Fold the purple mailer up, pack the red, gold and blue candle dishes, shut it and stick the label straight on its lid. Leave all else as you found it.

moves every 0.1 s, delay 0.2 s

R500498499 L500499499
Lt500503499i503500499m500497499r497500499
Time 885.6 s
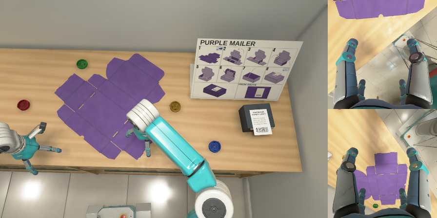C570 R486699297500600500400500495126t500427623i572500623m500572623r428500623e532659243 L388706283500600500600500504126t500573623i573500623m500427623r427500623e328663243

Lt500512494i512500494m500488494r488500494
R500499499 L500498499t500523485i523500485m500477485r477500485
Lt500527479i527500479m500473479r473500479
Lt500520482i522500481m500478481r478500481
Lt500511489
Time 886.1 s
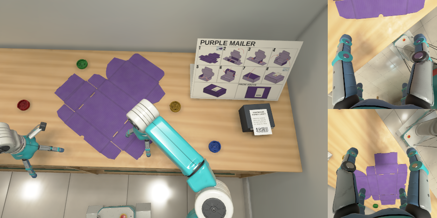C570 R486699297500600500400500494126t500427623i572500623m500572623r428500623e532659243 L388706283500600500600500504126t500594610i593500611m500408612r407500611e328663243

hold
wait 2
Rt500497499i503500499m500503499r497500499
Rt500488494i513500494m500513494r487500494
Rt500477485i524500485m500524485r476500485
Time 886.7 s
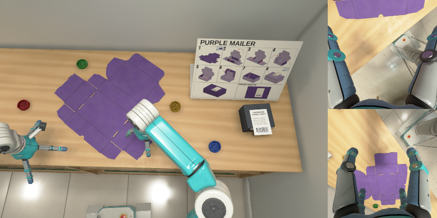C570 R486699297500600500400500494126t500426623i574500623m500574623r426500623e532659243 L388705283500600500600500504126t500604600i604500600m500396600r396500600e328663243

Rt500473479i527500479m500527479r473500479
Rt500479482i521500481m500521481r479500481
hold
Rt500496495
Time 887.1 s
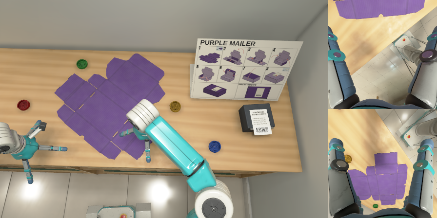C570 R486699297500600500400500494126t500399604i599500606m500599606r401500606e532659243 L388705283500600500600500504126t500604600i604500600m500396600r396500600e328663243

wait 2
R500497499 L500497499
R500492498e501502503 L500493499e500498501
R500487498e502502504 L500487498e500495501
R500483499e501497504 L500482498e500490500
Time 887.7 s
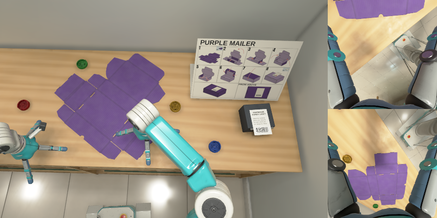C570 R486698297500600500400500495126t500395599i604500600m500604600r396500600e532659243 L388704283500600500600500504126t500604600i604500600m500396600r396500600e328662243

R499479499e499492503 L500479499e501486500
R499474499e498489503 L500474499e502482499
R500474499e498488503 L500474499e502482499
R500475499e498486502 L501476499e502482499
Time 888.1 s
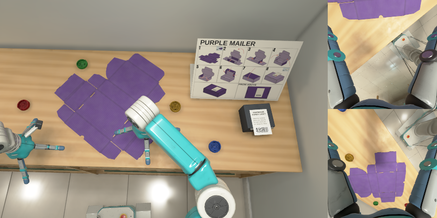C570 R486689297500600500400500495126t500395599i604500600m500604600r396500600e531656245 L388695282500600500600500504126t500605600i604500600m500396600r396500600e328656243

R500477499e498486501 L500478499e501482499
R500480499e499487501 L500480499e500483499
R500480499e499486501 L500479499e501483500
R499480499e499485501 L500479499e500483500
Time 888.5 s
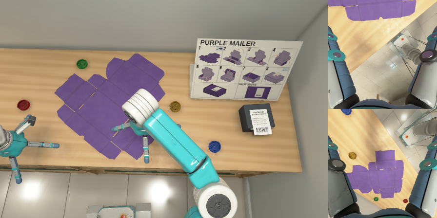C570 R486680297500600500400500495126t500395599i604500600m500604600r396500600e531650245 L388687282500600500600500504126t500605599i604500600m500396600r396500600e329648243

R499477499e499483501 L500478499e500481499
R500476499e499483501 L500476499e501479499
R500476499e499483501 L500477499e501480499
R500478499e499484501 L500478499e501481500
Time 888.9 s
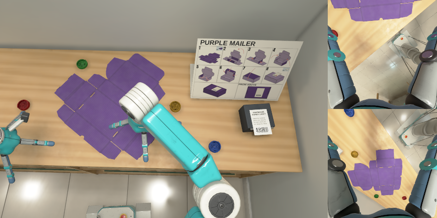C570 R486671297500600500400500495126t500395599i604500600m500604600r396500600e530642246 L388678282500600500600500504126t500605599i604500600m500396600r396500600e330639243

R500478499e499484501 L500478499e501481500
R500479499e499484501 L500478499e501481500
R500478499e499484501 L500478499e501481500
R500478499e498484501 L500477499e501481500
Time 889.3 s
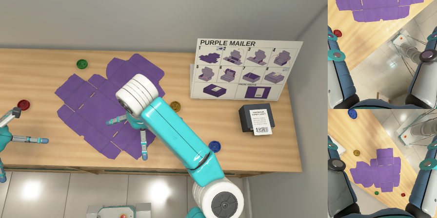C570 R486661297499600500400499495126t500395599i604500600m500604600r396500600e529635246 L388668282500600500600500504126t500605599i604500600m500396600r396500600e330631242

R500479499e499486501 L500479499e500483500
R500480499e499487502 L500480499e500483500
R500479499e498486502 L500479499e500482500
R499480499e498487502 L500480499e500484501
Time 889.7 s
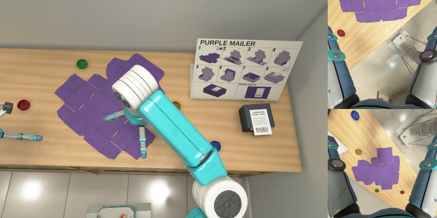C570 R486653297500600500400500495126t500395599i604500600m500604600r396500600e529629247 L388659282500600500600500504126t500605599i604500600m500396600r396500600e330623243

R500483499e500487501 L500484499e499485501
R500489499e502489500 L500489499e499489501
R500494499 Le499497501
hold
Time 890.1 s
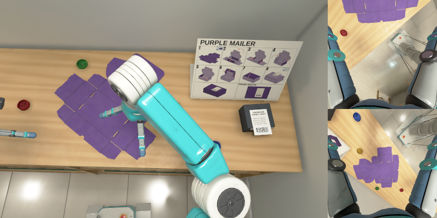C570 R486645297499600500400499495126t500395599i604500600m500604600r396500600e528623248 L388652283500600500600500504126t500605599i604500600m500396600r396500600e330616243

hold
hold
R500498498
hold
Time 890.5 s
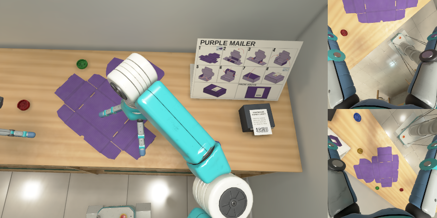C570 R486645297500600500400500495126t500395599i604500600m500604600r396500600e528623248 L388652283500600500600500504126t500605599i604500600m500396600r396500600e330617243

B507500503
B521500510
B535501519
L499501506 B545501524
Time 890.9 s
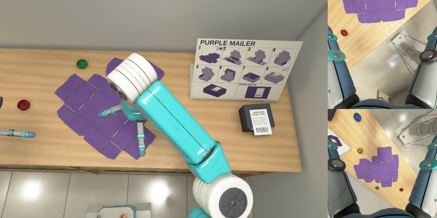C570 R486644298499600501400499495126t500395599i604500600m500604600r396500600e528623253 L388651284500600500600500505126t500605599i604500600m500396600r396500600e329617247

B549501526
R500498499500499500500 B546501524
B536502513
R501496495 B521503502
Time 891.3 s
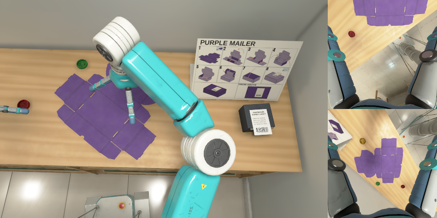C570 R474645324499600500401499487126t500395599i604500600m500604600r396500600e519623281 L377652302500600500599500513126t500605599i604500600m500396600r396500600e322617258

hold
hold
hold
hold
